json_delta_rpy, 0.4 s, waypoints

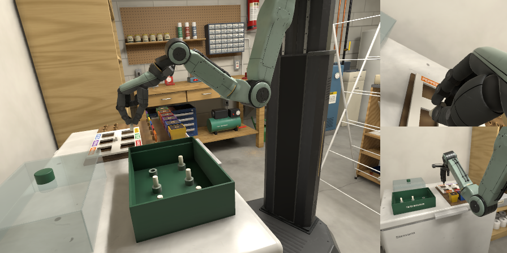R 605 -238 125, 16 -15 -98, 71 -67 21, 1, tips 20 44 149, 31 64 149, 8 66 150, -14 51 71. Base. Camera 915 393 297, -63 -71 -30, -73 68 -8

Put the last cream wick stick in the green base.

{"arm": {"position": {"x": 25.2, "y": 99.8, "z": 0.0}, "rotation": {"roll": 0.3, "pitch": 0.1, "yaw": 3.6}, "grip": 0.00, "thumb": {"thumb_x": -1.5, "thumb_y": 5.0, "thumb_z": -1.4}, "index": {"index_x": -0.3, "index_y": -1.2, "index_z": -0.4}, "middle": {"middle_x": -0.2, "middle_y": -3.7, "middle_z": -1.7}, "ring": {"ring_x": 0.0, "ring_y": -0.4, "ring_z": 0.3}}}
